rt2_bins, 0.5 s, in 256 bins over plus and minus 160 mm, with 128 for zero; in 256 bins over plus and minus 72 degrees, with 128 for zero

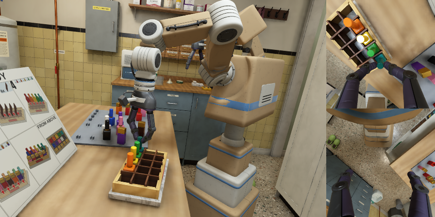R 279 50 1140, 0 0 -100, 0 100 0, 126, tips 0 -74 146, 0 74 147. L 26 661 953, -1 1 -100, 100 8 -1, 13, tips 0 14 146, 0 -15 146. Base. Camera -418 1071 1223, 64 -72 -27, -73 -68 10

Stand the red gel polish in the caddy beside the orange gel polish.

0 128 128 128 128 128 128 0 128 128 128 128 128 128 150 108 165 128 128 130 221 128 129 128 128 127 128 128 128 128
